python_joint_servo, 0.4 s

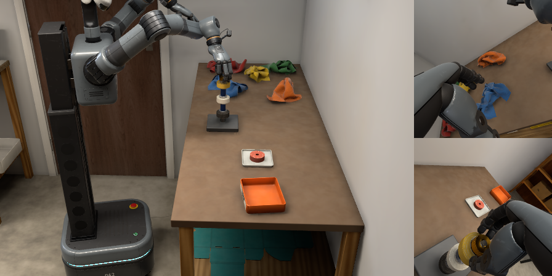R joints 127 52 -113 102 103 -96 139, 583 -163 232, 1 2 -100, 21 -98 -1, 41, tips 17 18 123, 26 76 125, 6 75 124, -13 41 66. L joints 92 78 -45 112 -92 97 -125, 461 131 351, 0 0 -100, -100 0 0, 96, tips 17 13 122, 29 -106 123, 6 -107 125, -13 -40 67. Torso joints 610. Camera 188 -1934 934, 16 86 -48, 98 -18 0
right.servo_j([2.218, 0.911, -1.973, 1.782, 1.799, -1.679, 2.426])
right.gripper.move(0.041)
right.move_thumb(0.017, 0.018, 0.123)
right.move_index(0.026, 0.076, 0.125)
right.move_middle(0.006, 0.075, 0.124)
right.move_ring(-0.013, 0.041, 0.066)
left.servo_j([1.599, 1.368, -0.787, 1.952, -1.598, 1.701, -2.185])
left.gripper.move(0.096)
left.move_thumb(0.017, 0.013, 0.122)
left.move_index(0.029, -0.106, 0.123)
left.move_middle(0.006, -0.107, 0.125)
left.move_ring(-0.013, -0.040, 0.067)
torso.move(0.610)

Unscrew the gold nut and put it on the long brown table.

right.servo_j([2.219, 0.760, -2.024, 1.548, 2.039, -1.808, 2.664])
right.move_middle(0.006, 0.076, 0.124)
left.servo_j([1.599, 1.368, -0.786, 1.952, -1.598, 1.701, -2.184])
